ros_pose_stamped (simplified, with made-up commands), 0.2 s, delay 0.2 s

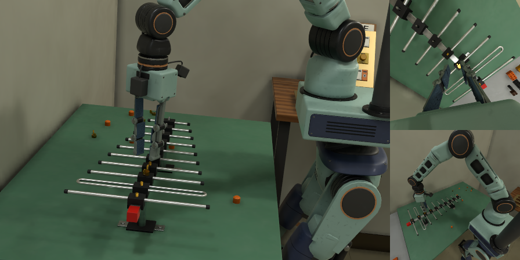R 454 330 170, 1 1 -100, -86 51 -1, 32. Base. Camera 275 1578 658, 6 -94 -33, -99 -9 8
pose: {position: {x: 0.4542, y: 0.3299, z: 0.1703}, orientation: {x: -0.497, y: 0.868, z: -0.001, w: 0.007}}
gripper: {position: 0.0319}
base: {forward: 0.0000, left: 0.0000, turn_left: 0.000}

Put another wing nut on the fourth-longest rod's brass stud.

pose: {position: {x: 0.4736, y: 0.2229, z: 0.1799}, orientation: {x: -0.589, y: 0.808, z: -0.002, w: 0.005}}
base: {forward: 0.0001, left: 0.0000, turn_left: 0.000}
